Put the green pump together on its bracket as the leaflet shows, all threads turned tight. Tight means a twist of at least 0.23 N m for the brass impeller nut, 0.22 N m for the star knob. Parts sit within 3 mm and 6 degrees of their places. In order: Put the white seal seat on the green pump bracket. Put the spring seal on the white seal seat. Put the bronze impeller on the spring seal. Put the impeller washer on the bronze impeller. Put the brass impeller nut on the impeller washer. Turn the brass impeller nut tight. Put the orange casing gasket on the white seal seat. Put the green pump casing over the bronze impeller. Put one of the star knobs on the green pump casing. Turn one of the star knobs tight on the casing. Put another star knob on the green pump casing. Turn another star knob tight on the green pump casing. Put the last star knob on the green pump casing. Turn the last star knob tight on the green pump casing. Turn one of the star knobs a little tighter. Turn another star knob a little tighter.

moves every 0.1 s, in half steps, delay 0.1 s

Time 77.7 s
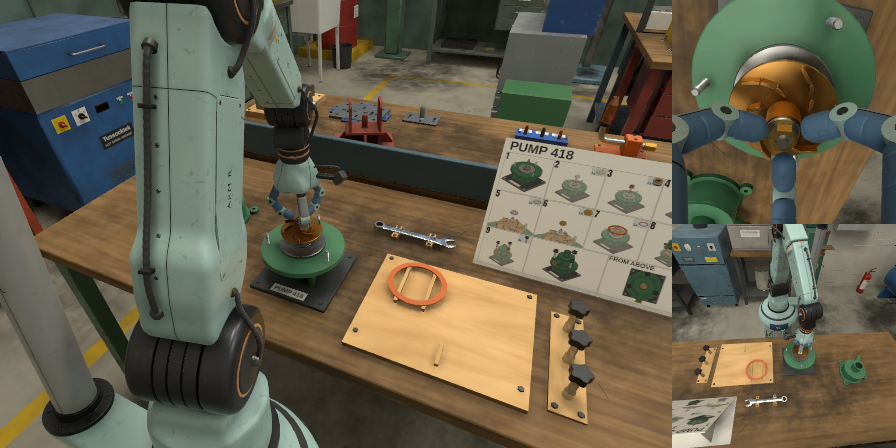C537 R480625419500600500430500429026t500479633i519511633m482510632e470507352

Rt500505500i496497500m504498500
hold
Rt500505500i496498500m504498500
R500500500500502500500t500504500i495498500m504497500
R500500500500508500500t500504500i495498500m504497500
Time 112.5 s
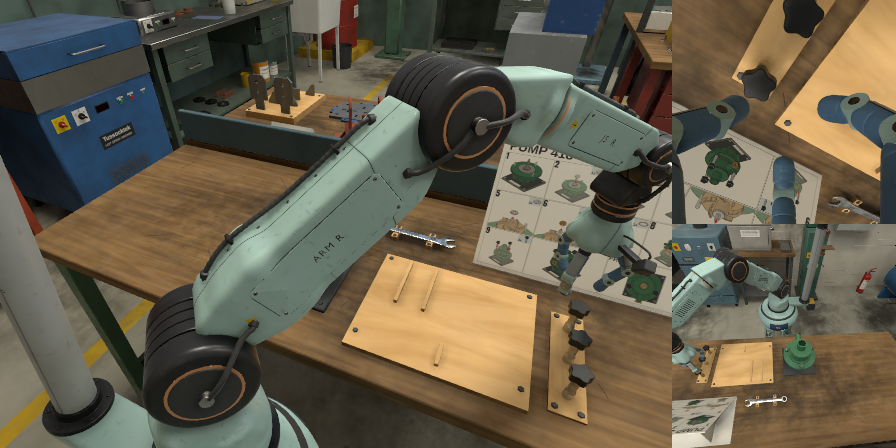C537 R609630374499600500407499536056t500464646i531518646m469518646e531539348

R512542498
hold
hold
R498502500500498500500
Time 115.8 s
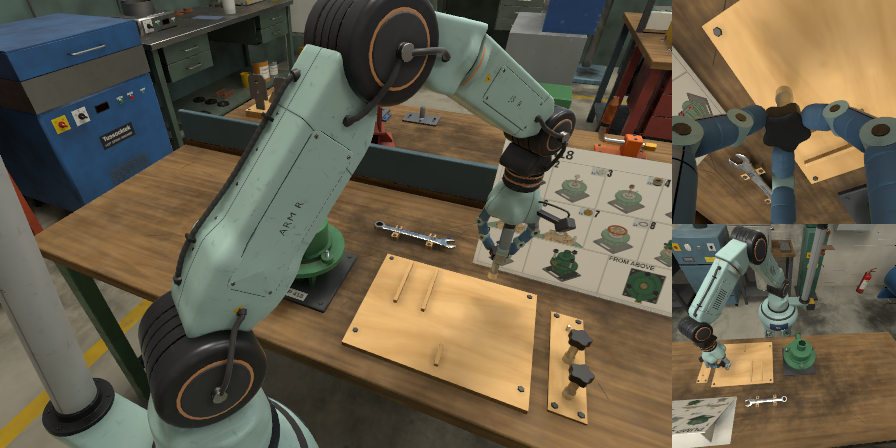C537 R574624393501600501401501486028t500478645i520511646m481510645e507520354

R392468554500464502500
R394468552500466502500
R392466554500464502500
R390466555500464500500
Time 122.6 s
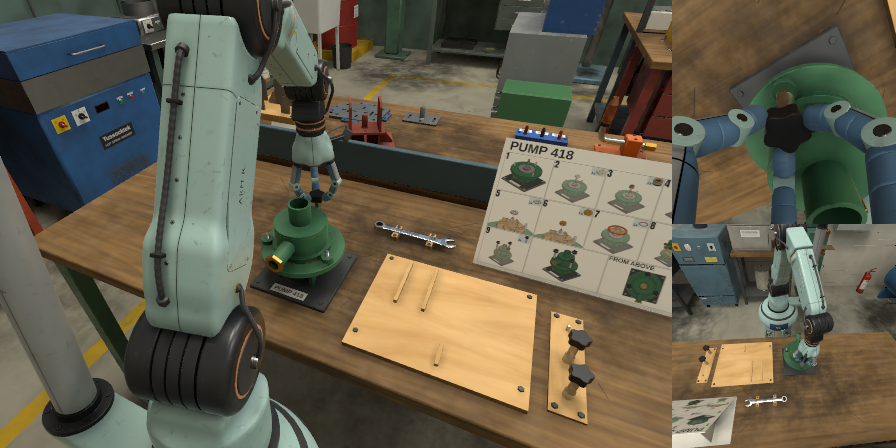C537 R488620437502600499508499400028t500478646i520512645m481511645e473513364

R504478499500498500500t500503499i495498498m504498499
R504472499500494500500t500499500i501501500m500501500
R502474498500488500500t500497500i503501500m498502500
R500490498500466500500t500494500i506503501m495503500
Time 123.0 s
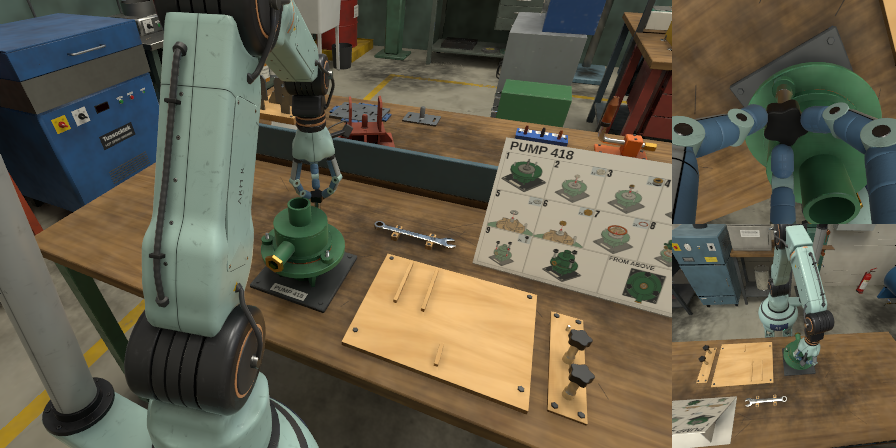C537 R488617437502600499510499401027t500479646i517512645m481510646e473512362

R500498502498440500500t500494500i505502501m495503500
R500500500498416500500i504501501
R500500500498398502500t500498501m498502501
R500500500500390502500
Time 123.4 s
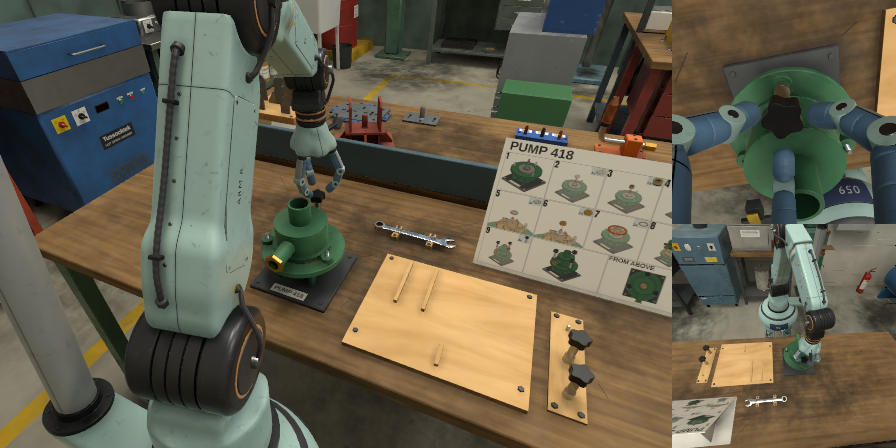C537 R488615437502600499550498413039t500472646i524514646m476514646e473512361

R500500500500390502500
R500500500498390502500m499500500
R500500500498390502500i501501500
R500500500500390500500
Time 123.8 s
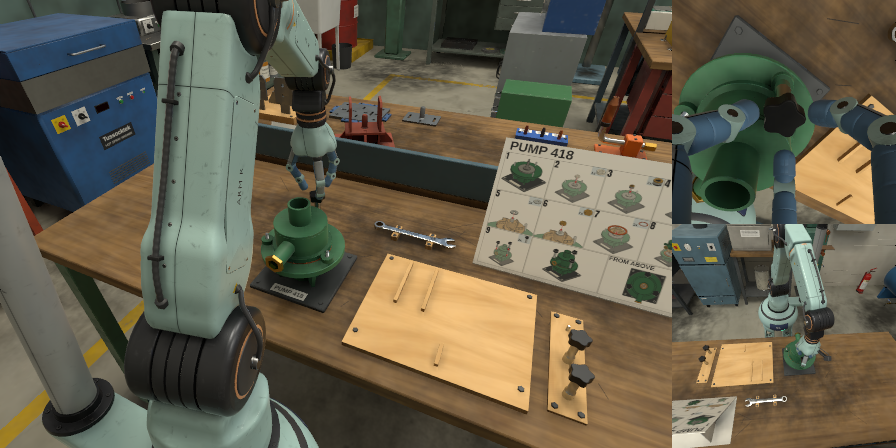C537 R488615437501600499598499480042t500471647i525514646m475515647e473512361

R502500500500390500500
R500500500500388502500
R500500500500390502500
R500500500500388500500
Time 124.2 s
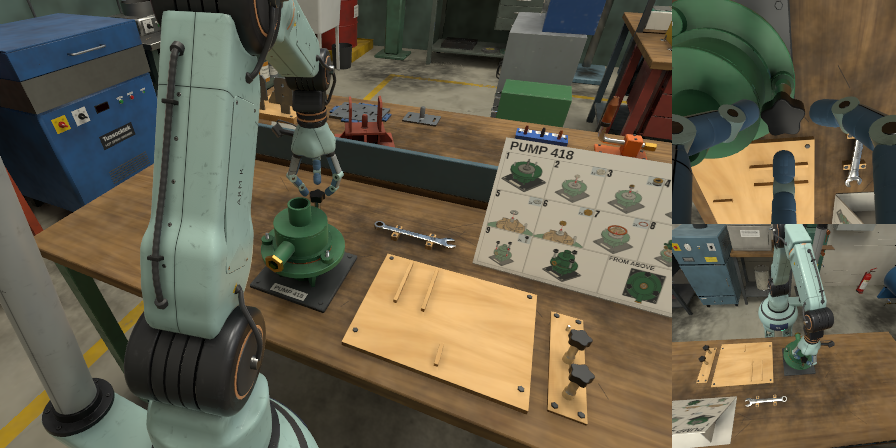C537 R488615437501600500586499550043t500471647i525515646m474515647e473512361

R500500500500390500500
R500500500500390500500
R500500500500392500500
R500500500500390498500
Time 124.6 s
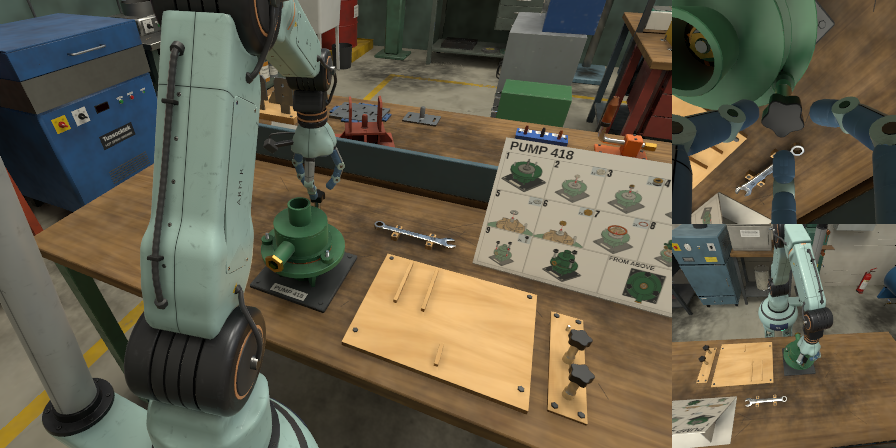C537 R488615437500600500510500600043t500471647i526515646m474515647e473512361

R500500500500390498500
R500500498498390500500
R500500500498388500500
R500502500500390500500
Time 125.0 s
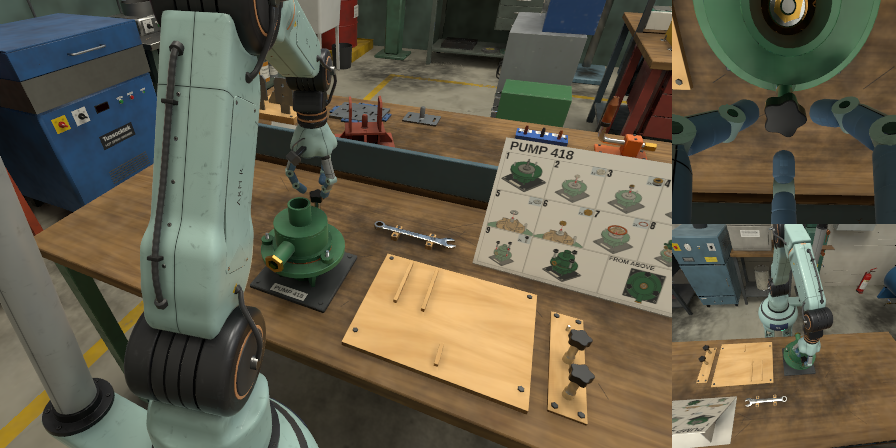C537 R488615437500600500440500580043t500471647i526515646m474515647e473512361

R500500500500390500500
R500500500500390498500
R500500500500392498500
R500500500500392500500
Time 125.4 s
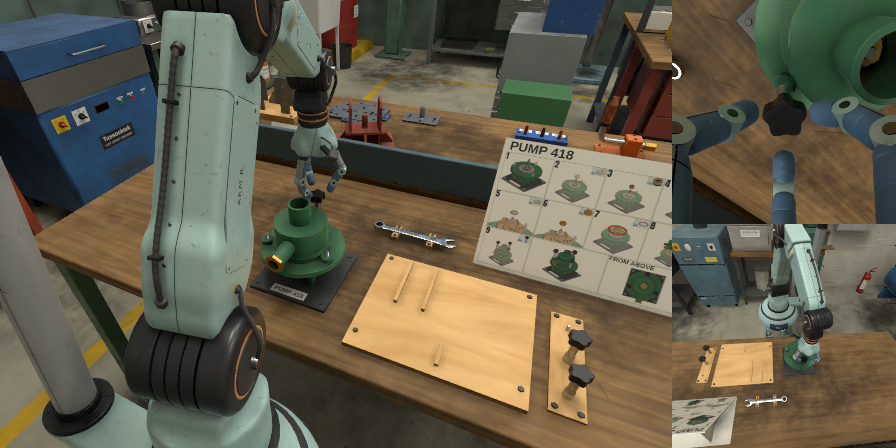C537 R488615437500600500400500498043t500471647i526515646m474515647e473512361

R500502500500388500500
R500518500500390500500
R500530500500398498500
R500522500500438498500
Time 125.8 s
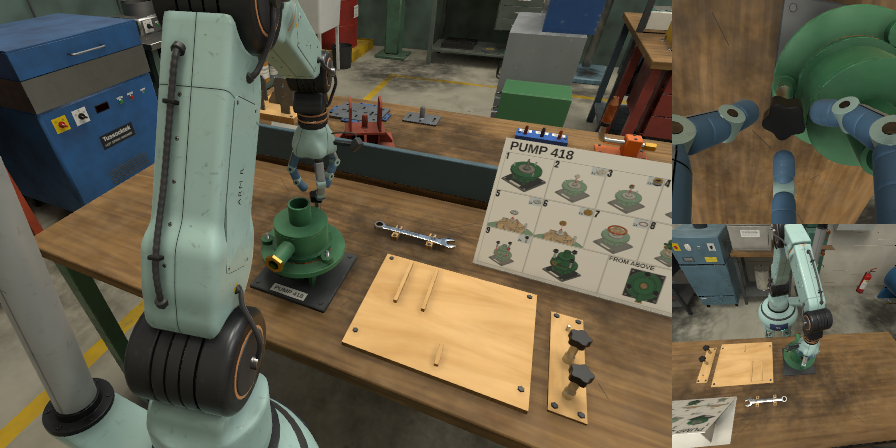C537 R488617437500600500435500424043t500471647i526515646m474515647e473512362

R500508500500476500500
hold
hold
R500500500500504500500t500506500i495497500m505497500
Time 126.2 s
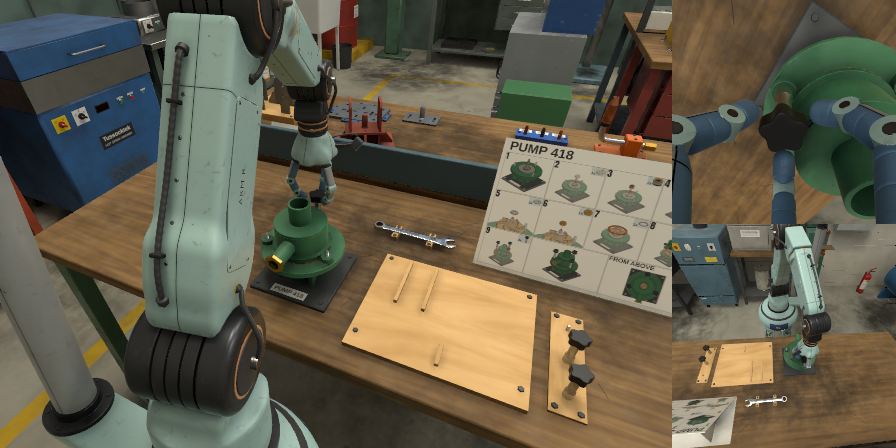C537 R488620437500600500459500409043t500471647i526515646m474515647e473513363

R500500500500506500500t500512500i490494500m510494500
Rt500512500i490494500m511494500
R500500500500508500500t500501500i494496500m504498500
R500500500500532500500t500506497i493496496m507496496
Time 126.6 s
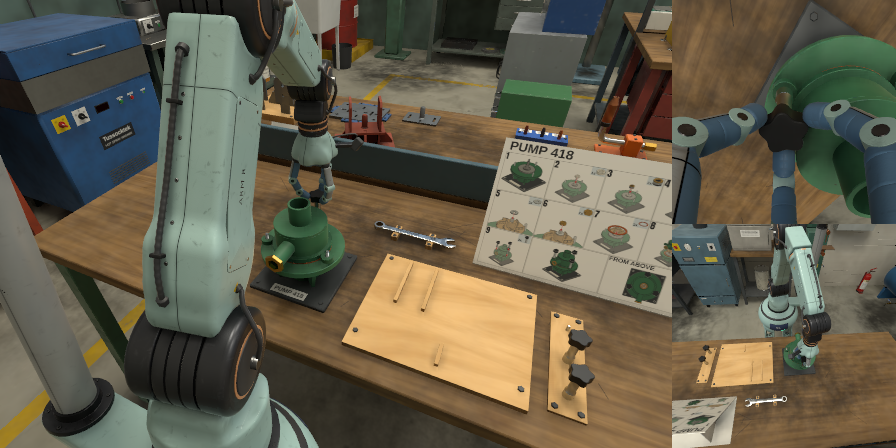C537 R489620437500600500457500410030t500478648i521512648m480512648e473513363

R500502500500560500500t500512493i486492491m514491491
R500502500500584500500t500514493i483492490m516490490
R500500500500602500500t500510495i486494493m512491493
R500498500500612500500t500510495m512490493
